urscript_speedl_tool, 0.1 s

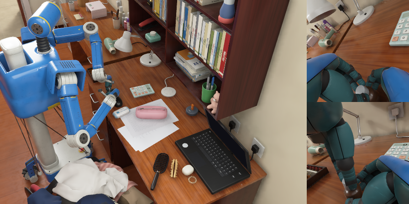R -286 1373 1635, -53 53 66, 77 -3 63, 27, tips 15 26 124, 21 68 125, 4 68 125. L -287 1339 1639, 0 100 0, -16 0 -99, 15, tips 15 -31 124, 22 -61 125, 4 -62 126. Camera 1399, 1 66 75, 100 -1 0

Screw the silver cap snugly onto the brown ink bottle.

speedl(in_tool([0.000, 0.000, 0.000, 0.00, 0.00, 0.00]), a=5) # right
rq_move(222) # right
set_thumb([0.000, 0.000, 0.000]) # right
set_index([0.000, 0.000, 0.000]) # right
set_middle([0.000, 0.000, 0.000]) # right
speedl(in_tool([-0.002, -0.001, 0.004, 0.01, 0.00, 0.83]), a=5) # left
rq_move(255) # left
set_thumb([0.000, 0.000, 0.000]) # left
set_index([0.000, 0.000, 0.000]) # left
set_middle([0.000, 0.000, 0.000]) # left
